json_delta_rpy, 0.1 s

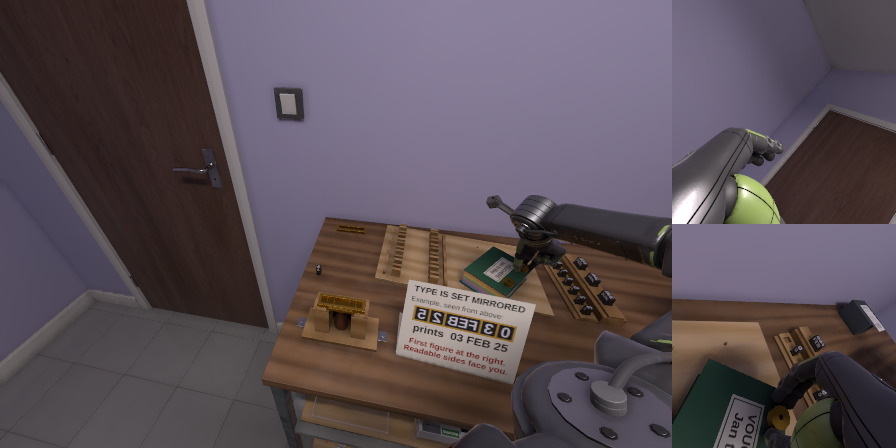R 251 -733 73, -1 1 -100, -14 -99 0, 27, tips 15 26 123, 24 67 125, 7 69 125, -10 40 60, -22 40 55. L 341 377 493, 75 -65 12, -57 -73 -38, 96, tips 15 12 123, 21 -106 124, 4 -106 125, -13 -107 122, -28 -104 102. Base. Head -33 36. Camera 93 -49 573, 68 -44 -59, -54 -84 0

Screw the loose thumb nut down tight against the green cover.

{"right": {"position": {"x": -0.1, "y": 0.5, "z": -0.2}, "rotation": {"roll": 0.1, "pitch": 0.0, "yaw": 10.6}, "grip": 0.29, "ring": {"ring_x": 0.0, "ring_y": 0.0, "ring_z": 1.1}, "little": {"little_x": -0.2, "little_y": -0.1, "little_z": 1.4}}, "left": {"position": {"x": -0.4, "y": 0.0, "z": 0.1}}}
